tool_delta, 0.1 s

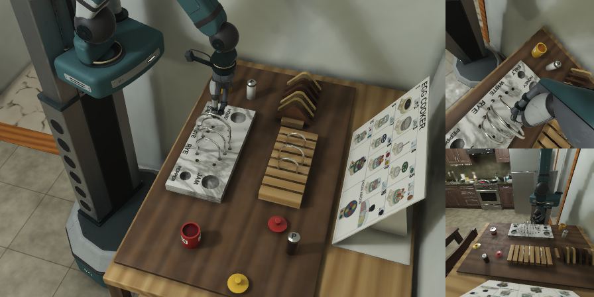R -24 923 992, -18 80 -57, 24 60 76, 0, tips 15 40 124, 21 49 125, 4 49 125. Base. Camera 1066, 0 73 68, 100 0 0

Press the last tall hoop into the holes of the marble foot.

R500506508500500500500t501504499i500499500m500499500 B500500500
